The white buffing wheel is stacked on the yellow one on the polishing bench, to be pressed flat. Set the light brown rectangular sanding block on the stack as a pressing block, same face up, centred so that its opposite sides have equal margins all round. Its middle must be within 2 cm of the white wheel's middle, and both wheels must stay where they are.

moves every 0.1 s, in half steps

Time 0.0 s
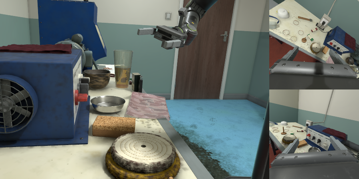C515 R519506431431507428429472565110e580472533 L556468321433573488452469582110e638476361

R502500501500500500476 L504500501
R502500499496502499500
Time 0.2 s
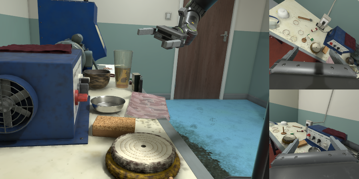C515 R518506431431507428429473565110e579472533 L556468321433573488452469582110e638476361

R501500496491508498500 L502500501
R499500490487512497500
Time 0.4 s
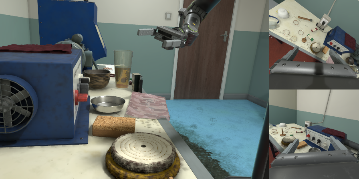C515 R518506430428505431432476569109e581475532 L556468322433573488452469582110e638476361

R499500488480516495500
R496502485475520492500
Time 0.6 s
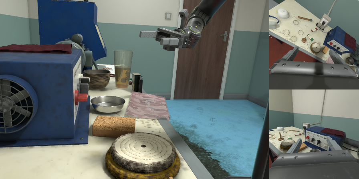C515 R518506429423501436436484575086e585481529 L556468322433573488451469582110e638476361

R497502482473522491500
R496502478472522489500
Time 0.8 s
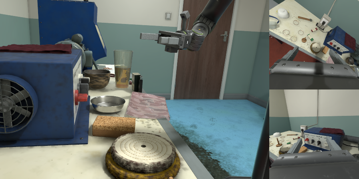C515 R517506427419498441441492580086e591489524 L556468322433573488451469582110e638476361

R496504476474522489500
R494506472473520487500
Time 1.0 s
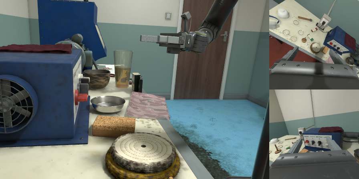C515 R516506424413496450450506586086e595496518 L556468321433573488451469582110e638476361

R494508471473520485500
R494512464475520484500
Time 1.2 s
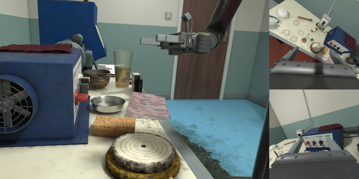C515 R515507421411496455455515588086e598503510 L556468321433573488451469582110e638476361

R495514458476520482500
R493516452477518477500
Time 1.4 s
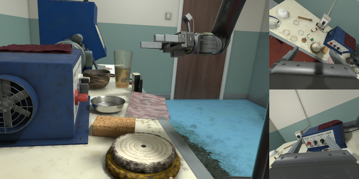C515 R514509415407500465466529589086e601509501 L556468322433573488451469582110e638476361

R491520444479516475500
R488528435484514471500
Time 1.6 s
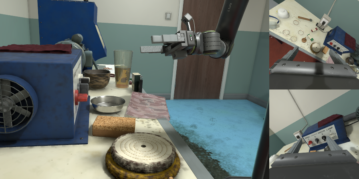C515 R513512408405508470475539589086e601513491 L556468321433573488451469582110e638476361

R487534425489512468500
R486540419495508466500
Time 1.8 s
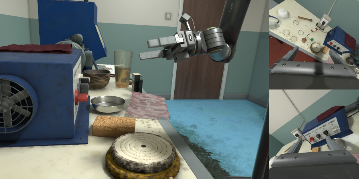C515 R511516399405519473484545588086e599517480 L556468322433573488451469582110e638476362

R485546417501504466500
R483552422509502466500
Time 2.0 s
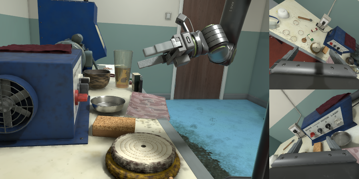C515 R509521390408531475491545589086e595519469 L556468321433573488451469582110e638476362

R480554429516498467500
R481554439518496468500
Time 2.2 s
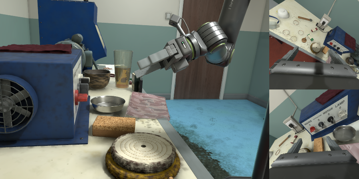C515 R506527382413544477496540592086e589519460 L556468321433573488451469582110e638476362

R482556451521496469500
R481556462526498472500
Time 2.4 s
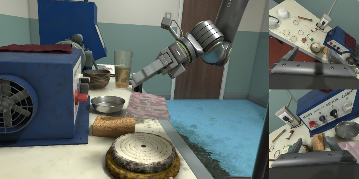C515 R505532378418553479498534594086e583518453 L556468322433573488451469582110e638476362

R479554470526498474500
R482552480524498473500
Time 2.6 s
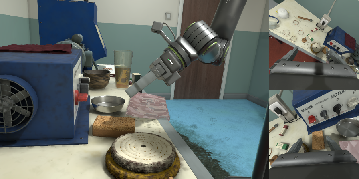C515 R502540373425565486501522598086e577516447 L556468321433573488451469582110e638476362

R482550488526500472500
R484544494525500477500
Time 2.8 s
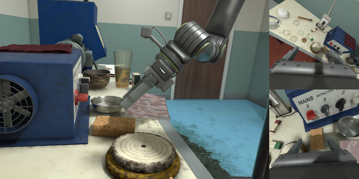C515 R500544372431572492502514599086e572513442 L556468321433573488451469582110e638476362

R487536499521500480500
R492528502514502484500
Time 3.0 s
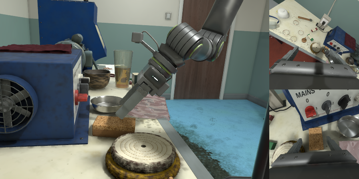C515 R498549372438578499504504600086e568511438 L556468321433573488451469582110e638476362

R495518504509502489500
R499510502507500494500
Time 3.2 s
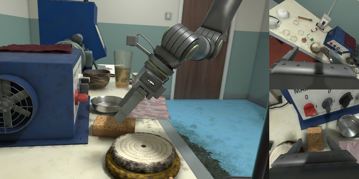C515 R497551372440580502504501600086e566509436 L556468321433573488451469582110e638476362

hold
hold
hold
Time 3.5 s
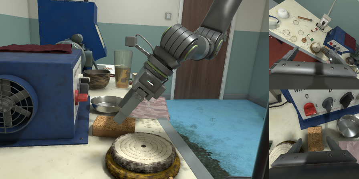C515 R497551372441581503504500600086e566509435 L556468322433573488452469582110e638476362

R502500501
hold
R504500501
hold
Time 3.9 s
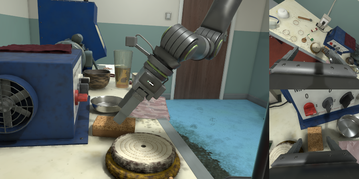C515 R497551372441581503504500600086e566509435 L556468322433573488452469582110e638476362

hold
R501502502
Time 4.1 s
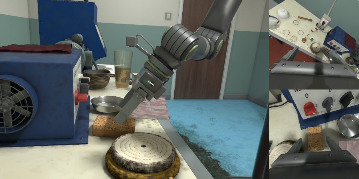C515 R497551372441581503504500600086e566509435 L556468322433573488452469582110e638476362

R495514505500502500500
R490526507
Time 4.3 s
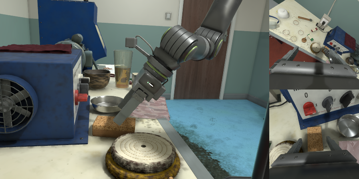C515 R497552373441581503505500600086e566509435 L556468322433573488452469582110e638476362

R485532506
R485530504
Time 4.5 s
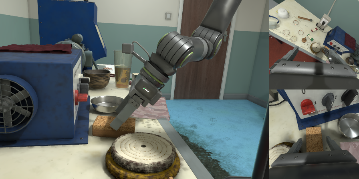C515 R495556374441581503505500600086e565508435 L556468322433573488451469582110e638476362

R490524501
R494518502
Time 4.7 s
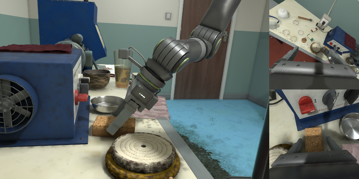C515 R493559374441581503505500600086e564508434 L556468322433573488451469582110e638476362

R498508501
hold
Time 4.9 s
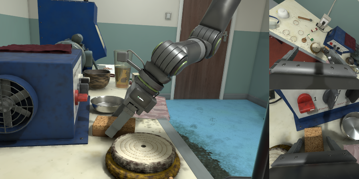C515 R493560374441581503505500600086e564508434 L556468321433573488451469582110e638476362

R502500501
hold
R502500501501500502460
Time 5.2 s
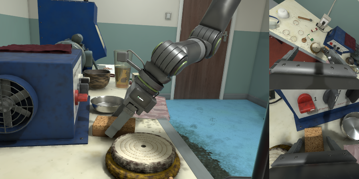C515 R493560374441581503505500600086e564508434 L556468322433573488451469582110e638476362

R502498501501500502460
R502500501500500500460
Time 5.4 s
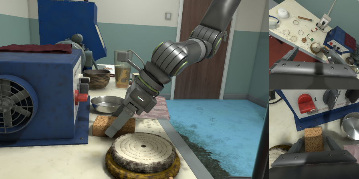C515 R493560374441580503505500600086e564508434 L556468322433573488451469582110e638476362

hold
R502500499500500500460
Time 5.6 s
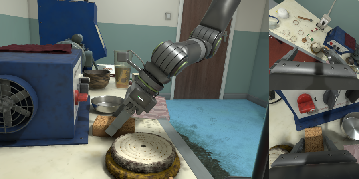C515 R492560374441581503505500600072e564508434 L556468322433573488452469582110e638476362

R502500499500500500460
R502500501500500500490
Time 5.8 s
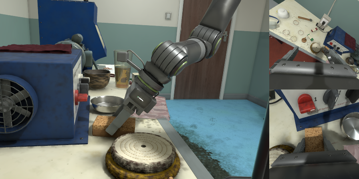C515 R492560374441581503505500600060e564508434 L556468321433573488452469582110e638476362

R502500501500500500490
R504498501500500500490
R508488500
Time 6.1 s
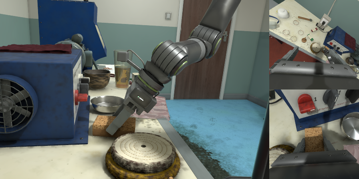C515 R493560374441581503505499600060e564508434 L556468321433573488451469582110e638476362

R513476501
R518462499
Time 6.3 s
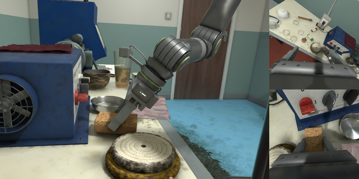C515 R494556374441581503505500600060e564508435 L556468321433573488452469582110e638476362

R524450496
R533440483500492500500
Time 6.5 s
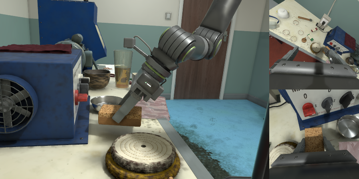C515 R497550373441581503504500600060e565509435 L556468322433573488452469582110e638476362

R538436467500482500500
R536450444500478500500
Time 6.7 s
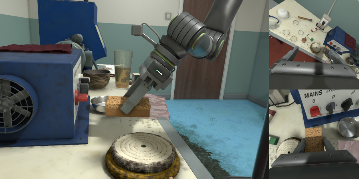C515 R500545370441581499498500600060e567509435 L556468322433573488452469582110e638476362

R533470423501478502500
R530490413501478502500
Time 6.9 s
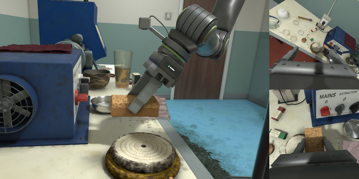C515 R504541361441581494490499599060e569508429 L556468322433573488451469582110e638476362

R530504413498478501500
R525512425498480501500
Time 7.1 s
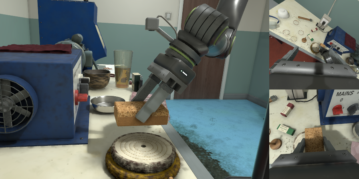C515 R507542349442581488479500598060e571507423 L556469321433573488451469582110e638476362

R518516439500482500500
R514518461500486500500
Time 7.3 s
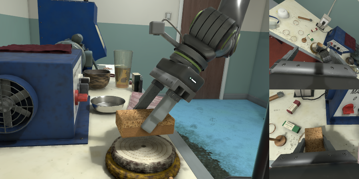C515 R509544343443581485473499596060e572505419 L556468321433573488452469582110e638476362

R509518479498492501500
R506512490498496501500
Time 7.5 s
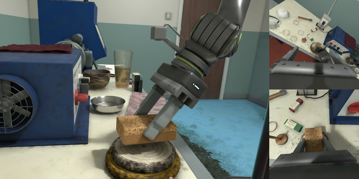C515 R510546341443580483471500596060e572505417 L556468322433573488451469582110e638476362

hold
R502498501
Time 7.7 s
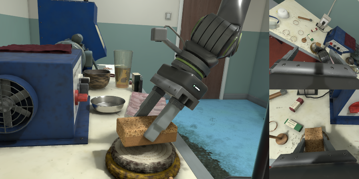C515 R510546341443580483471500596060e573505417 L556468322433573488452469582110e638476362

hold
hold
hold
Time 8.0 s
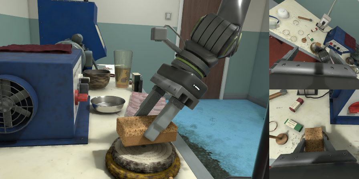C515 R510546341443580483471500596060e572505417 L556468322433573488452469582110e638476362

R502514501499500498500
R502528501
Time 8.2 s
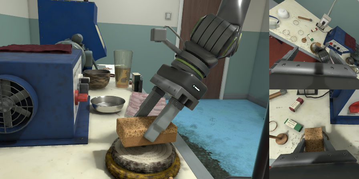C515 R510547341444581483471500596060e572505417 L556468322433573488452469582110e638476362

R502526501
R504516499
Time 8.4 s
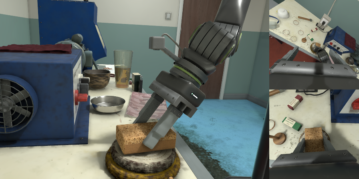C515 R509550341444581483471500596060e572505417 L556468321433573488451469582110e638476362

R502508501
R502504501
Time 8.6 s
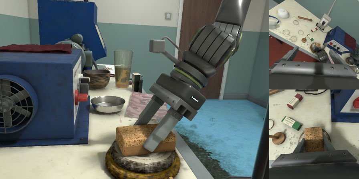C515 R510551341444581483471500596060e573505417 L556468322433573488451469582110e638476362

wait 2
R502500501500500500540
R502500501500500500540
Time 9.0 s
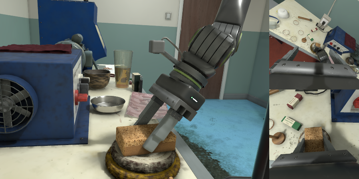C515 R510551341444581483471500596060e573505417 L556468321433573488451469582110e638476362

R502500501500500500540
R502500501500500500540
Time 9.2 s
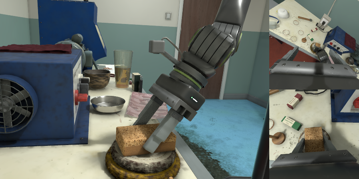C515 R510551341444581483471500596072e573505417 L556468321433573488451469582110e638476362

R502500501500500500540
R502500501500500500530
